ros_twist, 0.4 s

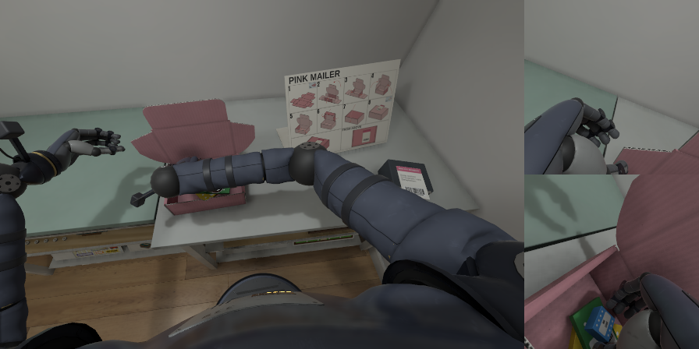R 497 147 851, 10 -26 -96, 96 28 3, 46, tips 15 16 125, 21 77 126, 4 77 126, -12 77 121, -27 79 110. L 541 313 1019, 36 -74 -56, -90 -44 0, 29, tips 15 -24 124, 21 -69 126, 4 -69 125, -12 -70 121, -28 -72 109. Base. Head -9 56. Camera 120 -11 1412, 55 -9 -83, -16 -99 0

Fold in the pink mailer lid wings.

right_twist: {linear: {x: -0.008, y: -0.056, z: 0.170}, angular: {x: 0.14, y: -0.01, z: -0.08}}
right_gripper: {position: 0.035}
right_thumb: {thumb_x: 0.000, thumb_y: 0.015, thumb_z: 0.000}
right_index: {index_x: 0.000, index_y: -0.015, index_z: 0.000}
right_middle: {middle_x: 0.000, middle_y: -0.014, middle_z: 0.000}
right_ring: {ring_x: 0.000, ring_y: -0.009, ring_z: 0.000}
right_little: {little_x: -0.002, little_y: -0.007, little_z: 0.000}
left_twist: {linear: {x: 0.000, y: 0.000, z: 0.000}, angular: {x: 0.00, y: 0.00, z: 0.00}}
left_gripper: {position: 0.029}
left_thumb: {thumb_x: 0.000, thumb_y: 0.000, thumb_z: 0.000}
left_index: {index_x: 0.000, index_y: 0.000, index_z: 0.000}
left_middle: {middle_x: 0.000, middle_y: 0.000, middle_z: 0.000}
left_ring: {ring_x: 0.000, ring_y: 0.000, ring_z: 0.000}
left_little: {little_x: 0.000, little_y: 0.000, little_z: 0.000}
cmd_vel: {linear: {x: 0.000, y: 0.000}, angular: {z: 0.000}}
head: {pan: 0.00, tilt: 0.00}
